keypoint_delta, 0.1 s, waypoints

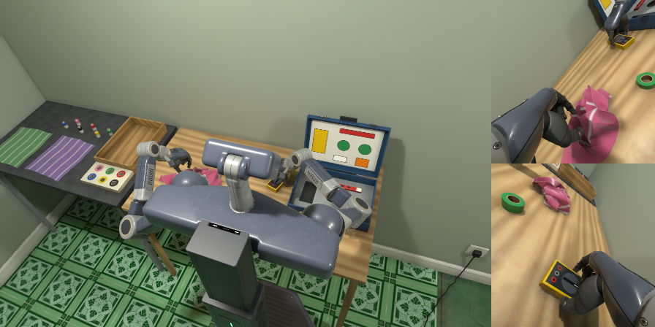R 31 1221 993, 0 100 0, -77 0 63, 34, tips 15 14 124, 14 81 125, 6 44 70, -10 40 62, -21 40 56. L -385 1098 990, 0 100 0, -66 0 -75, 16, tips 15 -25 124, 15 -69 126, 7 -44 74, -10 -41 66, -21 -39 60. Base. Camera 1250, -7 74 67, 99 10 0

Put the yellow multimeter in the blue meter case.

R500489500489500509511499491t501518497i502482497m500500495r500501495l500501497 L500500499497500498503500505t500500500i500499500m500500500r500500499l500500499 B500500500
